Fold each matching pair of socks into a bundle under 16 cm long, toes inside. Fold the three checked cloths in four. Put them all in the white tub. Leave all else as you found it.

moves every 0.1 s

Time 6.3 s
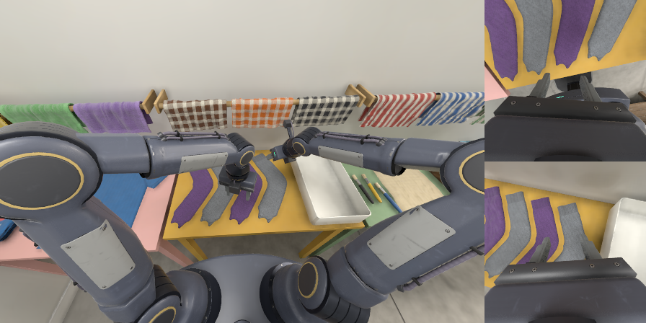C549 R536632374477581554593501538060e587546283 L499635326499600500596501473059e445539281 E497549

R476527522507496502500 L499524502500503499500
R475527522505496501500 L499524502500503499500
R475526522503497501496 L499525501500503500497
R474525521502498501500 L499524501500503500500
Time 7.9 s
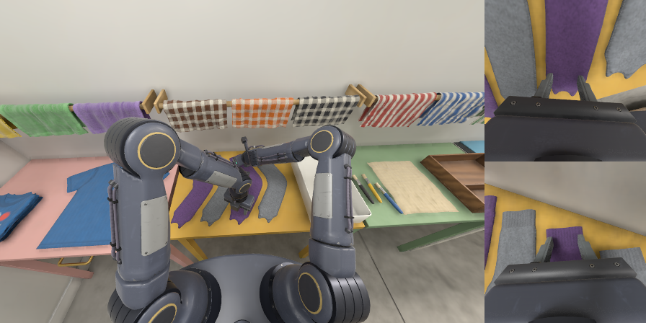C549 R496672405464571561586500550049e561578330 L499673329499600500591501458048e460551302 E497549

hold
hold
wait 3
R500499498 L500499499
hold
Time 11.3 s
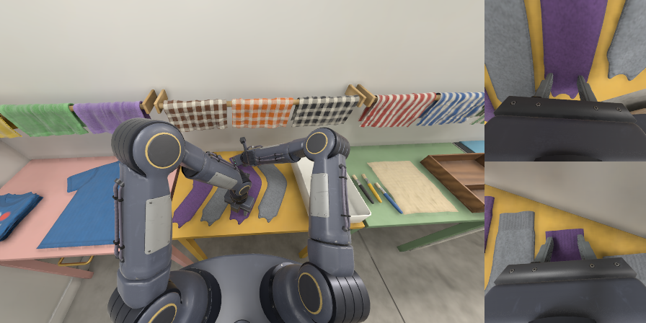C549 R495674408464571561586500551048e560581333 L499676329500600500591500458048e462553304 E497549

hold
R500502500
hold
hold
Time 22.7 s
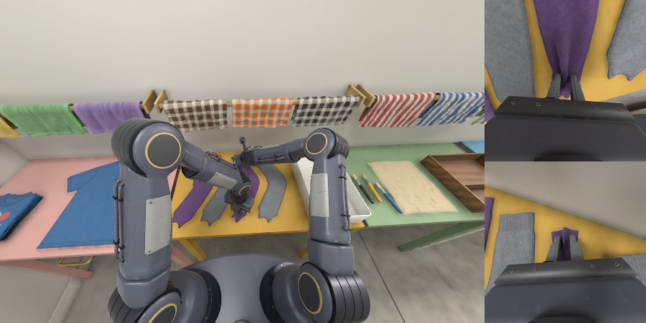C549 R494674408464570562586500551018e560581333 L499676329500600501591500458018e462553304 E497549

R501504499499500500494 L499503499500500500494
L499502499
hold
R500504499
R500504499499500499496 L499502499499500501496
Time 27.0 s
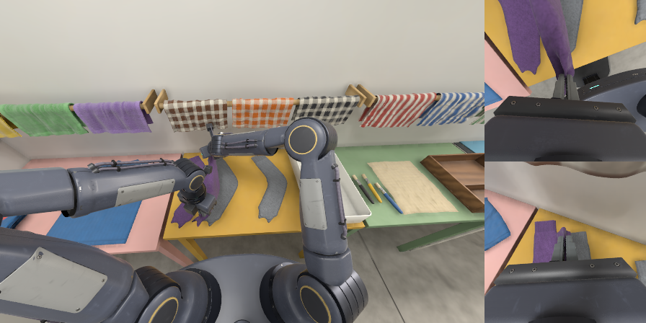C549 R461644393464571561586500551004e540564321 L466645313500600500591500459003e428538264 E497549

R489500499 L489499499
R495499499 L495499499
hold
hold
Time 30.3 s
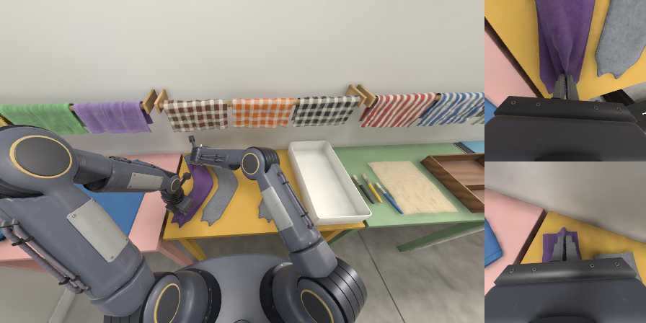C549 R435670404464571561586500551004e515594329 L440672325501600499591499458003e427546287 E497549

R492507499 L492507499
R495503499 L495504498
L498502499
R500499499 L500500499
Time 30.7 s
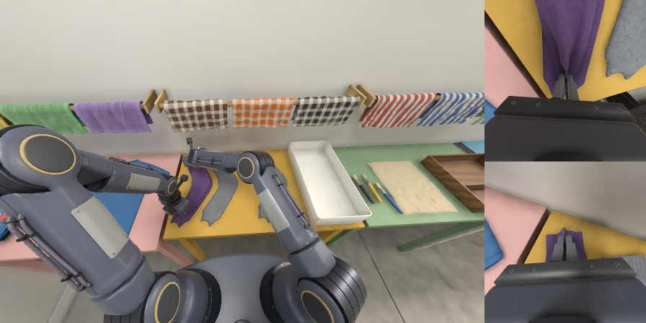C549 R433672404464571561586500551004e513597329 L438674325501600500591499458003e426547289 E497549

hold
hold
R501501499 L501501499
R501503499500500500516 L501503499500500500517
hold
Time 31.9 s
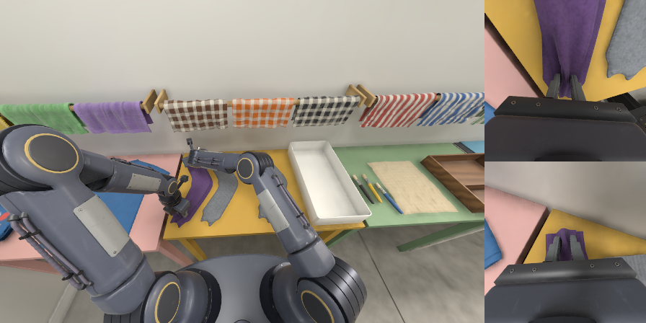C549 R433673404464571561586500551020e512598329 L438675325501600499591499458020e426547289 E497549

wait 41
R501500499500500500527 L501500499500500501526
hold
hold
hold
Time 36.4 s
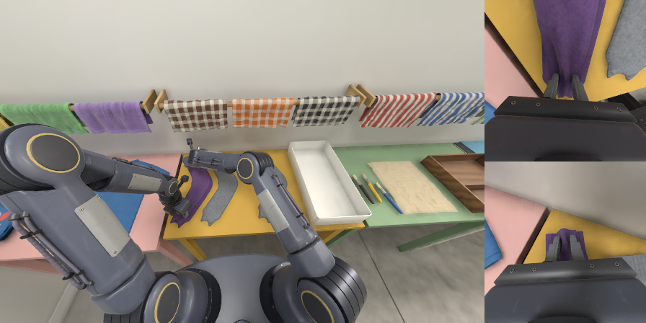C549 R432673404464571561586500551022e512598329 L438675325500600499591500458034e426547290 E497549

hold
hold
hold
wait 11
R502494497 L501495500
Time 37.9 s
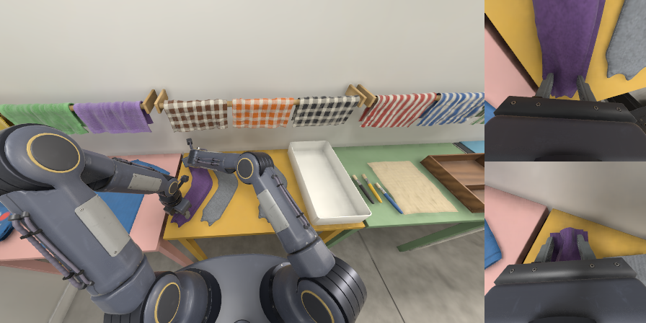C549 R433673404464571561586500551046e512598329 L438675325500600499591500458046e426547290 E497549

R503487494 L501489500
R506476490e510479498 L504481499501500500500
R510470487501500501500e514472497 L506476499
R514473490 L510478500
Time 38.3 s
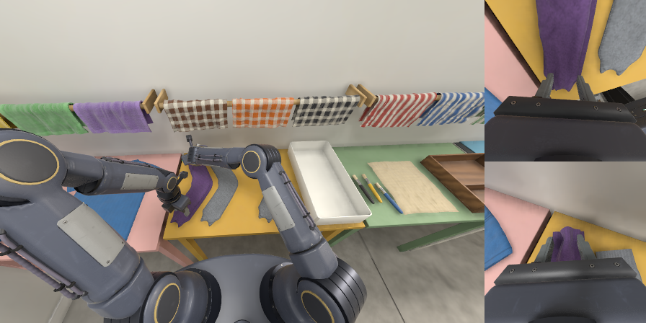C549 R436664400464570561586500551047e516589328 L439667325500600500591500458046e426544283 E497549

R518482494 L514483501
R525490498 L521488501
R531493499 L528491501
R537494499 L535493500
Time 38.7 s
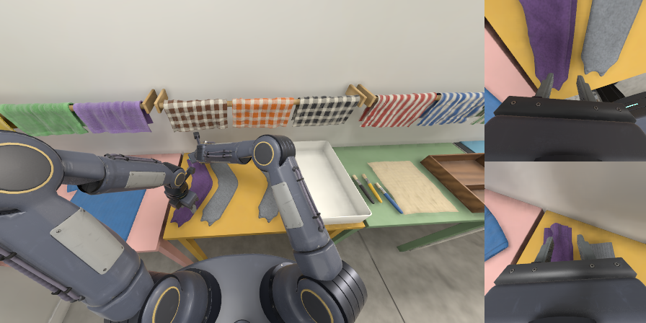C549 R446660400464570561586500551047e523580327 L449662326500600500591500458046e428543280 E497549

R541495500 L539494501
R544496501 L543495501
R547497502 L545496502
R548498501e532486499 L547496502
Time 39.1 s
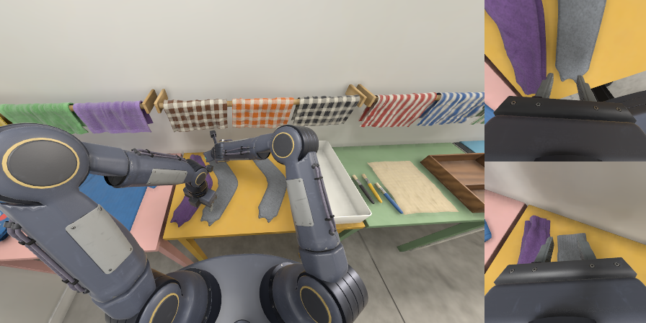C549 R465658401464570561586500551047e535572325 L467660327500600500591500458046e435542285 E497549

R548498501 L548497502
R545499501 L545498501
R543499501 L543499501
R543500501 L544500502
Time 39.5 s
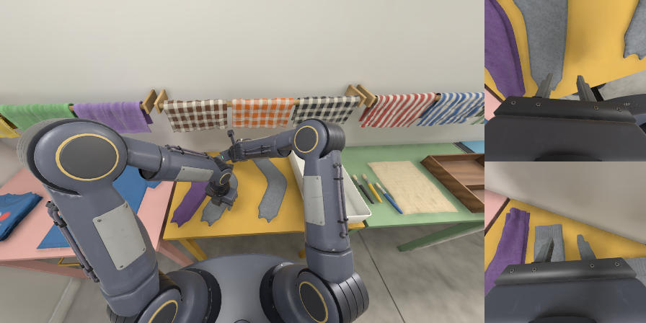C549 R484658402464570561586500551047e547567324 L486660328500600500591500458046e446544290 E497549

R544502502 L543501502
R544503502 L544502502
R545504502 L546503502
R544505502 L546504502
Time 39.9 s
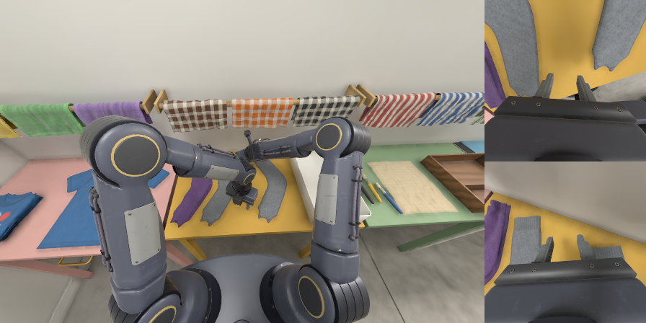C549 R502660403464570561586500551047e559565323 L504661329499600500591500458046e458547296 E497549

R544507503 L545505501
R541508503 L543507501
R537509502 L539509501
R533510502 L534510502
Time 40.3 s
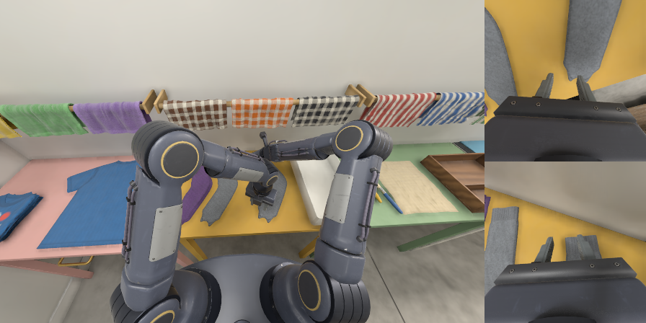C549 R517663404464570561586500551047e571568322 L520664330499600500591500458046e471552300 E497549

R527512503 L529511501
R519516505 L520515500
R511518507 L513519500
R506516506 L507518500
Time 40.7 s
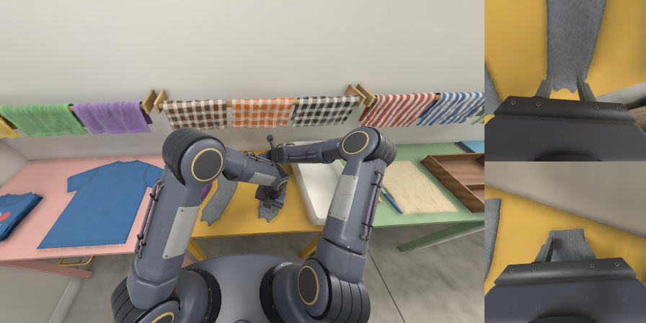C549 R526671407464570561586500551047e579574324 L530672331499600500591500458046e480558303 E497549

R503511504 L503512500
R501505501 L501506499
hold
R499499499 L499499499
hold
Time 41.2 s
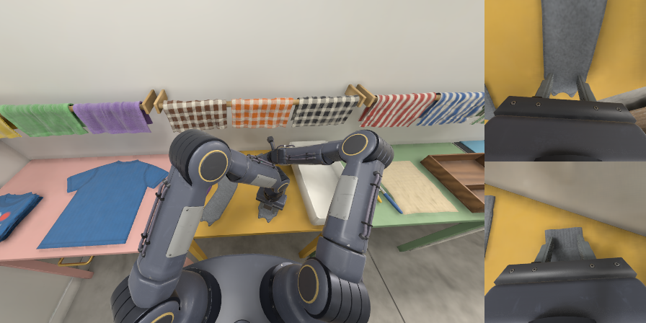C549 R527673408464570561586500551047e581578325 L531674331500600500591500458046e482560304 E497549

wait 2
R498499499 L498499499
hold
R498499499 L498499499
hold
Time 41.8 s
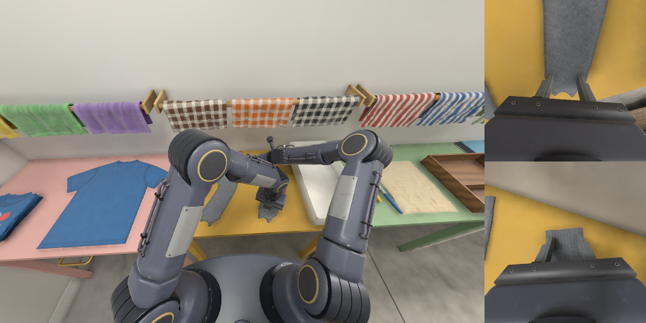C549 R527673408464570561586500551047e580578325 L530674331500600500591500458046e482560304 E497549

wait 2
L499500499
R499500499 L499501499
R498501500 L499503499
R498501501 L499503499
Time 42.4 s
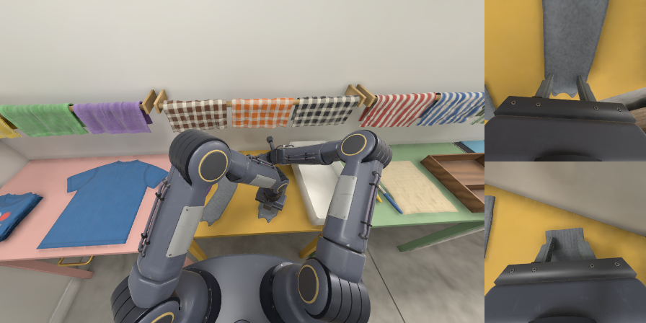C549 R527673408464570561586500551047e580578325 L530675331500600500591500458046e482560304 E497549

R498501501 L499502499
R498501500 L499502500
R498501500 L500502500
R499501500 L499503499
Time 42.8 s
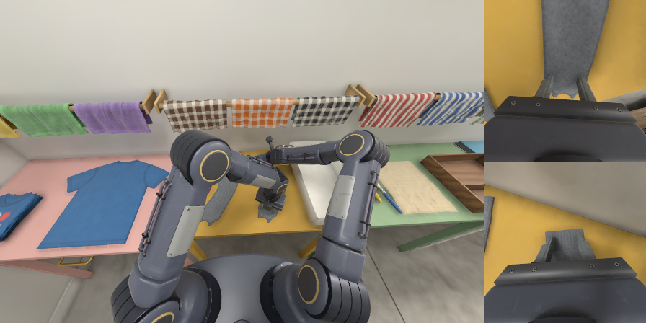C549 R526674409464570561586500551047e580579326 L530676331500600500591500458046e483561304 E497549

R499502500 L499503499
R499502500 L499502499
R498502501
R499502500
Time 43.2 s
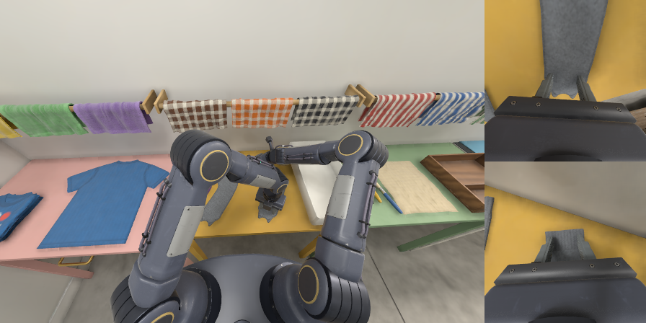C549 R526674410464570561586500551047e580579327 L530676331500600500591500458046e483561305 E497549

hold
hold
R499502499
hold
hold
hold
R499503499
L499501499
hold
L499502499
hold
hold
hold
hold
hold
hold
hold
L499503499
L499502499
hold
hold
hold
hold
hold
hold
hold
hold
hold
hold
hold
hold
L499503499
hold
L499502499
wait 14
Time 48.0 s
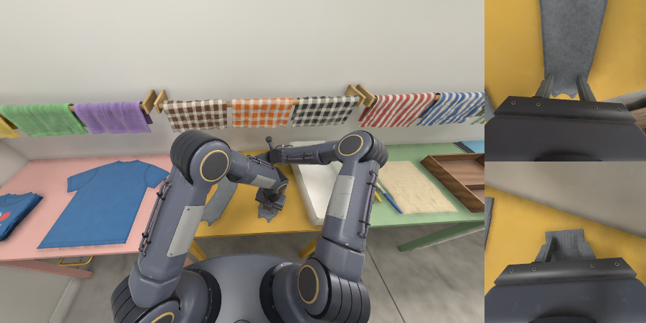C549 R526674410464570562586500551047e580579327 L530676331500600500591500458046e483561305 E497549

R499503500499500500490 L499502499500500500490
R499503499499500500490 L499502499500500500490
R499503499500500500490 L499502499500500500490
R499503499500500500490
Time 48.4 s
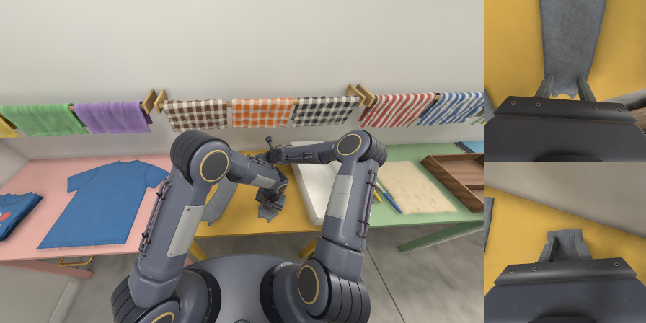C549 R526674410463570561586500551037e580579327 L530676331500600500591500458043e483561305 E497549

R500503499499500499494 L499503499500500500490
L499502499
L499502499500500500497
hold
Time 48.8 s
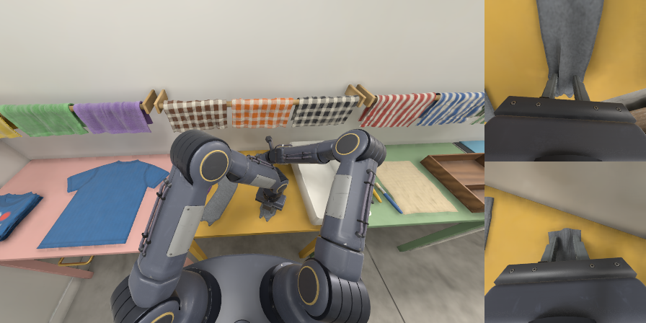C549 R526674410464570561586500551031e578578327 L531676331500600500591500458030e483561305 E497549

hold
hold
R499503499500500500490 L499502499500500500490
R499503499500500500490 L499502499500500500490
R500503499500500500490 L499503499500500500495
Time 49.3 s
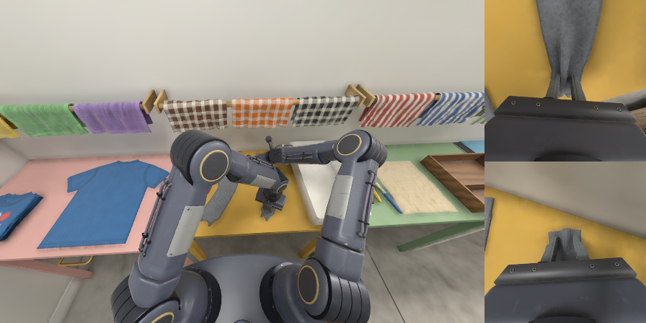C549 R526674410463570561586500551031e579579327 L530676331500600500591500458020e483561305 E497549

L499502499
hold
R500504499499501499495
hold
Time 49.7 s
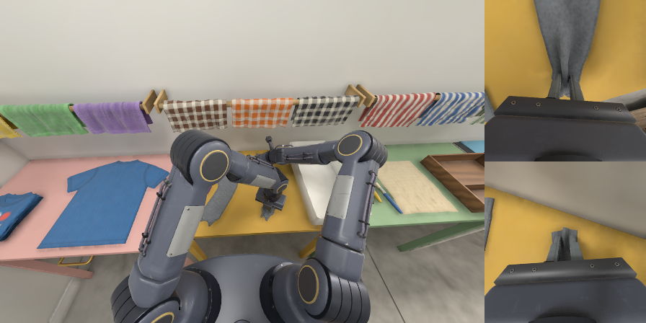C549 R526674410464570562586500551017e579579327 L530676331500600500591500458016e483561305 E497549

hold
R500503498500500500492 L499503499500500500492
R500503498500500500492 L499503499500500500492
R500504499499500500495 L499502499500500500495
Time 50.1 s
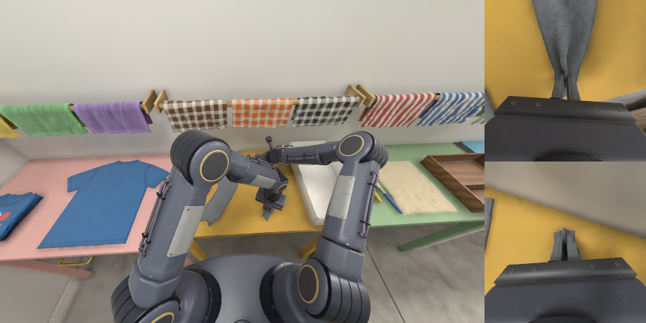C549 R526674410464570562586500550007e581580327 L531676331500600500591500458006e483561305 E497549

hold
hold
hold
R500503499
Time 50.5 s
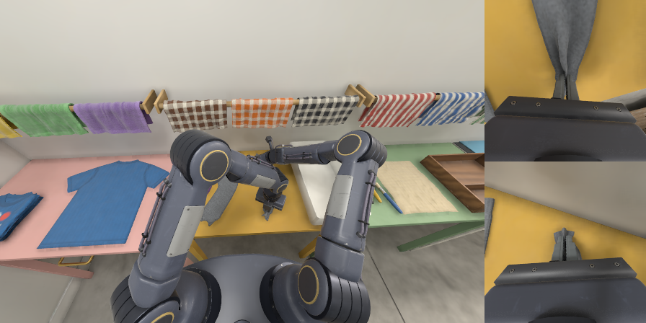C549 R526674410463570561586501551004e579579327 L531676331500600500591500458003e483561305 E497549

hold
hold
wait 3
R500500498500500499500 L499499498
R500496496 L498495496
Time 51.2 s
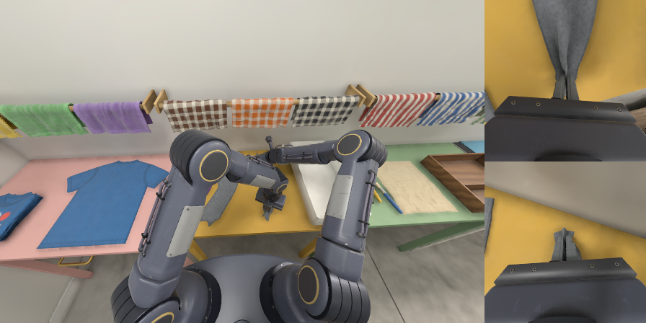C549 R526674410464570561586501551004e579579327 L530675331500600500591500458003e483560304 E497549

R499489494 L498489494
R497482492 L498482492
R496478490500500499500 L497478490
R495477490 L496476489500499501500
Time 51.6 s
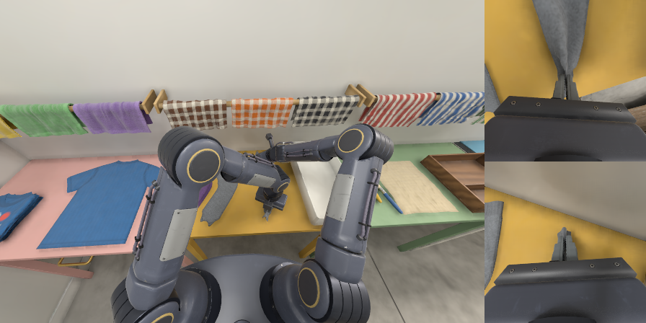C549 R525666407464571561586500551004e575571323 L530668328500600500591500458003e480556301 E497549

R494477490 L495477489
R493479490 L493479490
R492479490 L493480490
R491480489499500499500 L492480490
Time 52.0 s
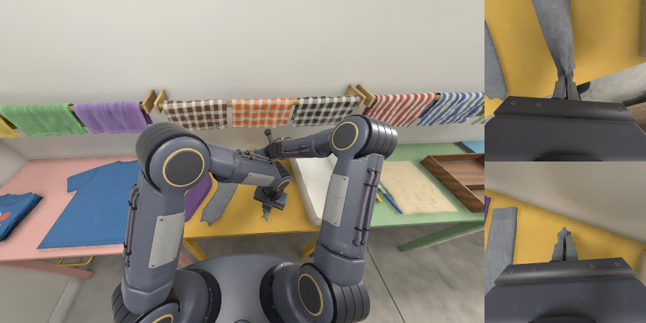C549 R522658403464571561586500551004e566561317 L527659324500600500591501459003e475550296 E497549

R489480489 L490480489
R486480488 L487480488
R484481488 L484481488
R482481488 L482481489
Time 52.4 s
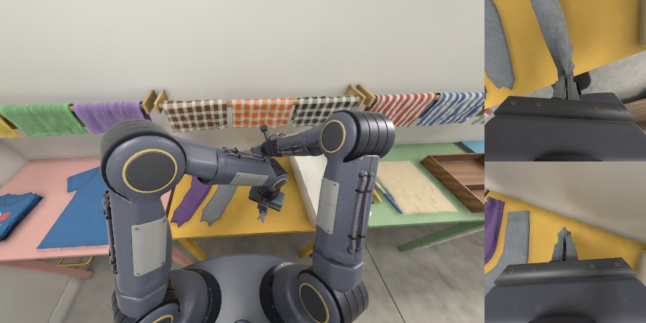C549 R516649398465571560586499551004e554553310 L522651319500600500591500459003e468545290 E497549

R480484490 L480483490
R479487492 L479486491
R478492493 L478491493
R478496495 L478496495
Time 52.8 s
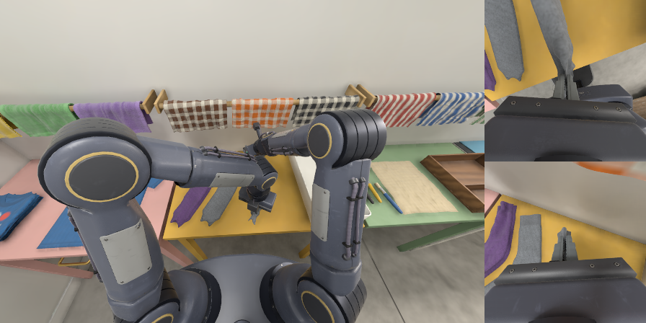C549 R508645395465572560586499551004e545549305 L513646316500600500591500459003e459541285 E497549

R476498498 L477499498
R475499499 L475500499
R473500499 L473500499
R474500500 L474500499
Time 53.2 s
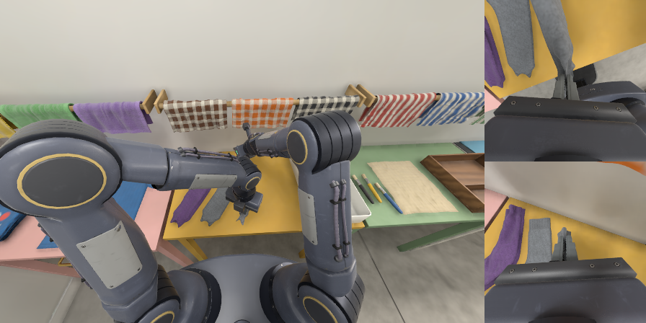C549 R497645395465572560586499551004e536550304 L503646316500600500591500459003e452539282 E497549

R476501501 L477501500
R478502502 L479502502
R482506506e488510507 L481506506
R485511510e491513513 L483511511
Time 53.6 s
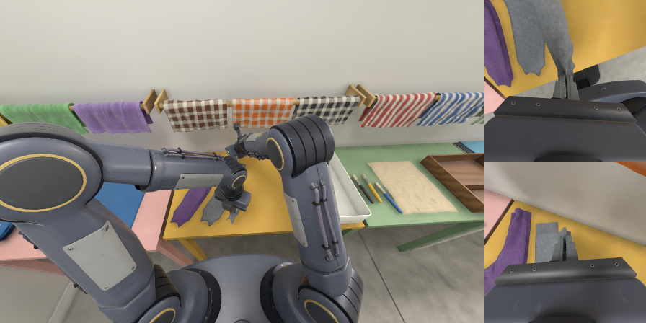C549 R489647397465572560586499551004e527553305 L494648318500600500591500459003e447539280 E497549

R487515514e490516516 L486515514
R486517514e488518516 L487517514
R486517512e489518514 L486517511
R486516509e488518513 L485517509
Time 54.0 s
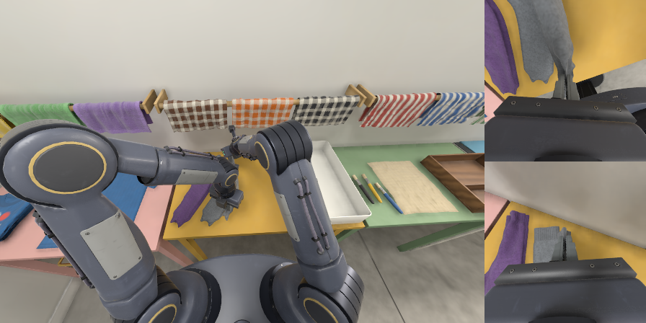C549 R484653402465572560586499551004e522560310 L489654323500600500591500459003e447541285 E497549

R485516507e488517511 L484516508
R485517507e488517510 L484516507
R484517506e488518509 L484517505
R484516504e488517508 L484517503
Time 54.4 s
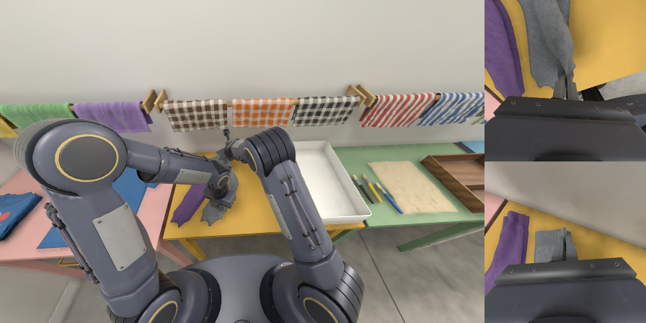C549 R476662406465572560586499551004e517567314 L481662326500600500591500459003e446543290 E497549

R484516502e488516507 L484517501
R484516500e488516506 L484516501
R484517499e488517505 L483517500
R483516500e487517503 L483516499
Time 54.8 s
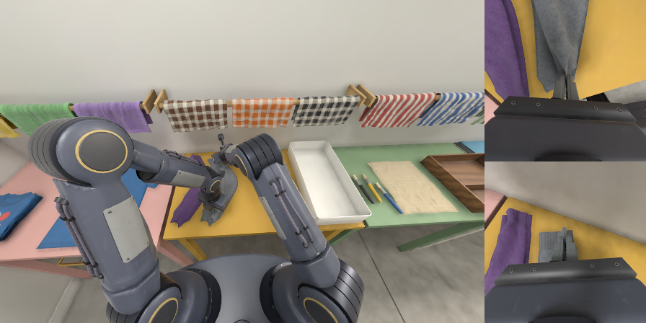C549 R469669406465572560586499551004e512573317 L474670327500600500591500459003e445545294 E497549

R485514499e487516502 L485514499
R487512499e488514501 L487512499
R491508499e491510501 L490509499
R494506499e494507501 L494505499
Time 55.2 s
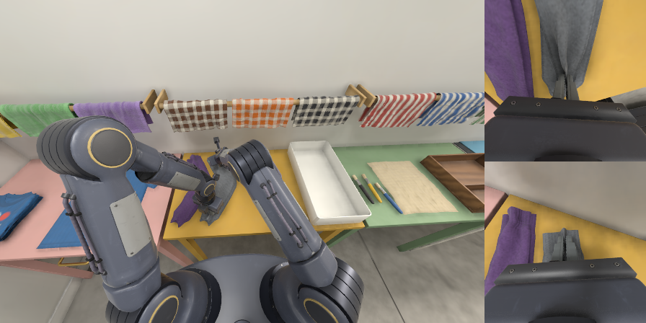C549 R464673407465571561586499550004e507579317 L469675327500600500591500459003e444548297 E497549

Re497505501
hold
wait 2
R500499499500500500500
hold
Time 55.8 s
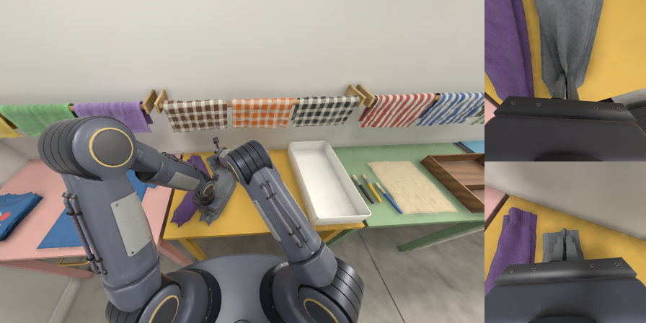C549 R463673407465571561586499551004e507579317 L468675327500600500591500459003e444548298 E497549

hold
hold
hold
R501499499
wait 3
R501503499500500500518 L500501499500500500519
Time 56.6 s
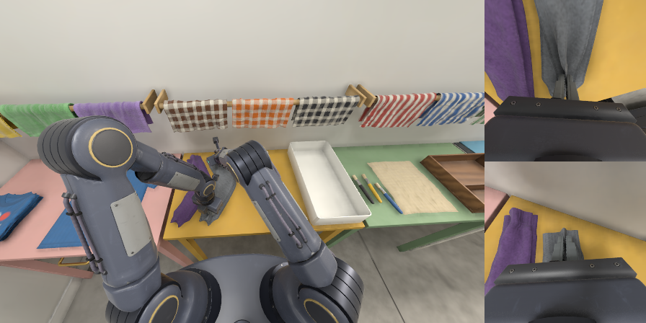C549 R463673407465571561586499551004e507579317 L468675327500600500591500459003e444548297 E497549

R501506498499500500540 L500501499500500500540
R501506498499500500540 L500501499500500500540
R501505498499500500540 L500501499500500500538
R502505499499500500540
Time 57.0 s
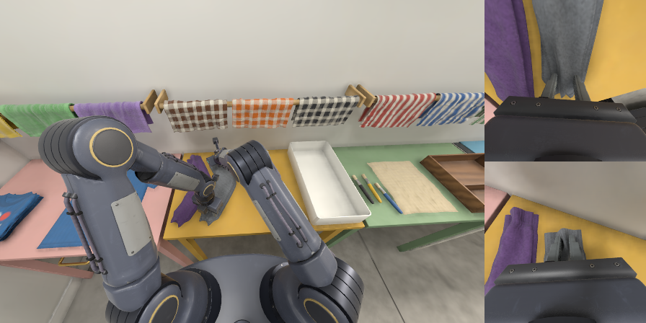C549 R463673407465571561586499551022e507579317 L468675327500600500591500459039e444548298 E497549

hold
L501500500
R503505499
hold
hold
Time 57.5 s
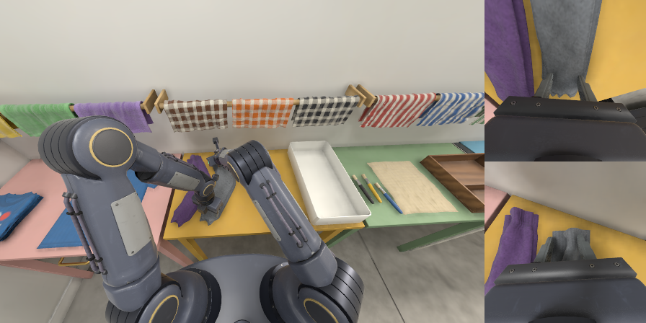C549 R463673407465571561586499551047e507579317 L468675327500600500591500459048e444548298 E497549

R504502497 L500495499
R506499495499500500503 L499489498
R507493492 L496479497
R507487489499500501504 L492472495
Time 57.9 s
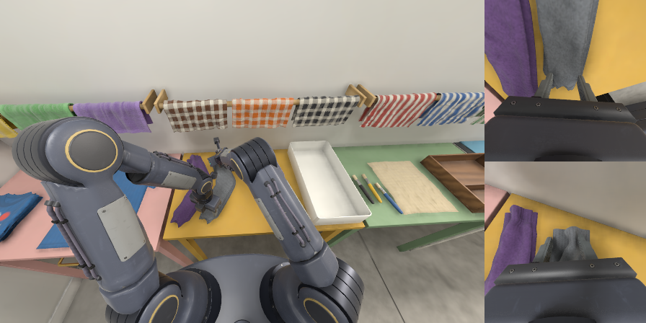C549 R465672404465571561586500551052e509577317 L467669326500600500591500459048e441546293 E497549

R506484488 L486470494500499500500
R507486489 L482472493499497500500
R506489490500499500500 L476475491499495500500
R506491491500498500504 L472478490500493501500
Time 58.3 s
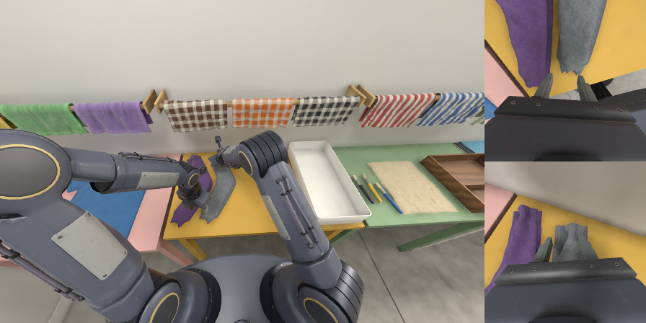C549 R467667400464571560586500552056e514570315 L458658323500600500593500464048e433541280 E497549

R506492492 L467480489500493501500
R506492493500498500503 L464482489500493500500
R505493492 L461483488500493500500
R506494492500499500500 L461483487500493501500
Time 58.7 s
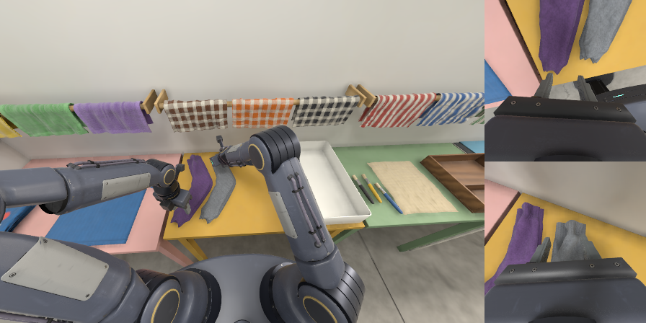C549 R469664398462571559584500553059e520566316 L445651320500600500596500472048e426539265 E497549

R507493491500498500500 L462483487500492501500
R508493491 L464484487500492500500
R509493491500498500500 L465484488500491500500
R509493490500498500500 L466484488500490501500
